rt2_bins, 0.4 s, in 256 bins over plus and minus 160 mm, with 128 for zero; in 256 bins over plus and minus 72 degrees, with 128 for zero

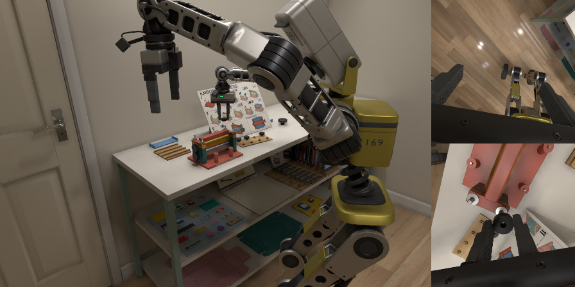R 487 -395 176, -1 -1 -100, 100 4 -1, 29. L 458 316 442, 0 0 -100, 0 -100 0, 110. Base. Camera 157 985 622, 24 -89 -38, -97 -25 -5

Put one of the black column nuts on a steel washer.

0 169 186 127 128 128 189 217 128 128 128 128 128 128 0 128 128 128
